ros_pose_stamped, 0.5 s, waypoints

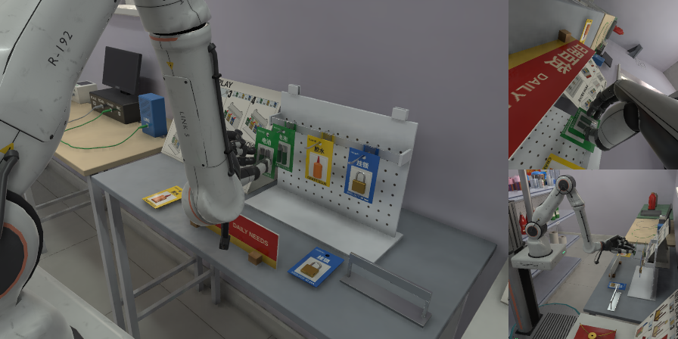R 681 122 167, 98 -12 -14, 13 99 2, 27, tips 21 44 176, 33 91 177, 9 94 178, -15 61 80, -32 59 73. Base. Camera -4 -363 542, 73 53 -43, 59 -81 1
pose: {position: {x: 0.6812, y: 0.1224, z: 0.1673}, orientation: {x: 0.055, y: 0.752, z: -0.034, w: 0.656}}
gripper: {position: 0.0268}
thumb: {thumb_x: 0.0212, thumb_y: 0.0444, thumb_z: 0.1756}
index: {index_x: 0.0333, index_y: 0.0907, index_z: 0.1773}
middle: {middle_x: 0.0090, middle_y: 0.0944, middle_z: 0.1777}
ring: {ring_x: -0.0147, ring_y: 0.0610, ring_z: 0.0803}
little: {little_x: -0.0315, little_y: 0.0594, little_z: 0.0727}
base: {forward: 0.0000, left: 0.0000, turn_left: 0.000}

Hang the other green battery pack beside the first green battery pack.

pose: {position: {x: 0.7062, y: 0.1192, z: 0.1614}, orientation: {x: 0.055, y: 0.729, z: -0.034, w: 0.682}}
gripper: {position: 0.0123}
thumb: {thumb_x: 0.0232, thumb_y: 0.0562, thumb_z: 0.1726}
index: {index_x: 0.0328, index_y: 0.0870, index_z: 0.1763}
middle: {middle_x: 0.0091, middle_y: 0.0872, middle_z: 0.1750}
ring: {ring_x: -0.0150, ring_y: 0.0610, ring_z: 0.0806}
little: {little_x: -0.0309, little_y: 0.0595, little_z: 0.0727}
base: {forward: 0.0001, left: 0.0001, turn_left: 0.000}
